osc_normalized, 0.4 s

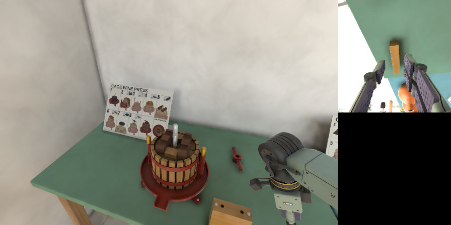R 568 -234 120, -8 -38 -92, 98 -19 -1, 36. Base. Camera 242 27 615, 82 26 -51, 30 -95 0

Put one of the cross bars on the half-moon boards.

[-0.047, -0.167, -0.081, -0.070, 0.008, 0.116, 0.10, 0.000, 0.000, 0.000]
